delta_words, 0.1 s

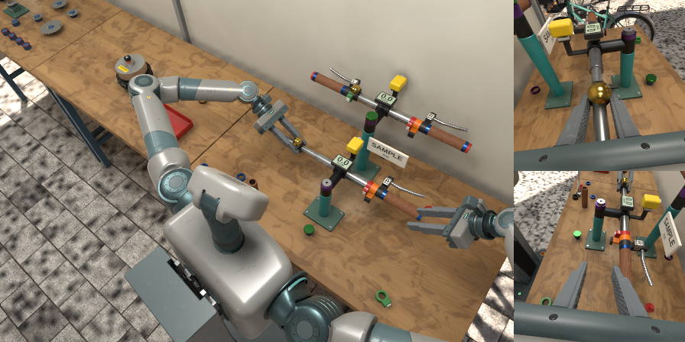R 347 1014 519, -55 69 47, 64 0 76, 44. L 45 1110 868, 65 53 -54, -64 -1 -77, 34. Base. Camera 1279, -8 82 57, 100 9 0

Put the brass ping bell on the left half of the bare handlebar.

R right 0 tipaway 0 L right 31 down 1 near 27 tipaway 0 close 10 B500500500
